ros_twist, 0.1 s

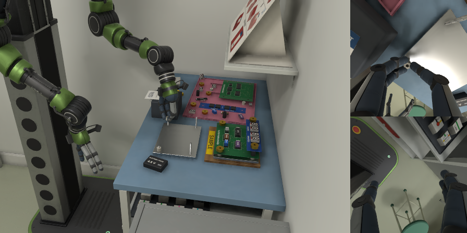R 146 -205 723, 26 -13 -96, 70 -65 28, 126, tips 0 -75 146, 12 74 147, -12 74 147. L 413 -34 852, -3 4 -100, 61 -79 -5, 3, tips 0 11 145, 12 -9 146, -12 -10 146. Base. Camera 599 -1119 1503, -12 85 -51, 99 15 2

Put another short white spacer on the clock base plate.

right_twist: {linear: {x: 0.000, y: 0.000, z: 0.000}, angular: {x: 0.00, y: 0.00, z: 0.00}}
right_gripper: {position: 0.126}
right_thumb: {thumb_x: 0.000, thumb_y: 0.000, thumb_z: 0.000}
right_index: {index_x: 0.000, index_y: 0.000, index_z: 0.000}
right_middle: {middle_x: 0.000, middle_y: 0.000, middle_z: 0.000}
left_twist: {linear: {x: 0.003, y: 0.002, z: -0.017}, angular: {x: 0.00, y: 0.00, z: 0.00}}
left_gripper: {position: 0.000}
left_thumb: {thumb_x: 0.000, thumb_y: 0.000, thumb_z: 0.000}
left_index: {index_x: 0.000, index_y: 0.000, index_z: 0.000}
left_middle: {middle_x: 0.000, middle_y: 0.000, middle_z: 0.000}
cmd_vel: {linear: {x: 0.000, y: 0.000}, angular: {z: 0.00}}
